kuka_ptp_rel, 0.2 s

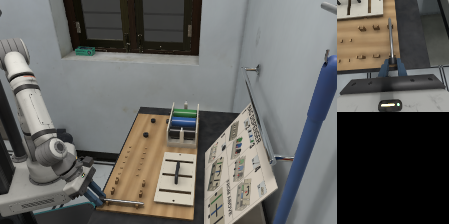R joints 70 -1 134 50 32 -87, 285 -359 863, 51 -23 -83, -40 -91 0, 21. Torso joints 302. Base. Camera 337 -988 1551, 24 82 -51, 96 -28 0

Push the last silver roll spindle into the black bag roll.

PTP_REL {A1 -0.20, A2 -2.07, A3 -1.36, A4 -3.94, A5 2.15, A6 4.85}
GRIP(9.8)
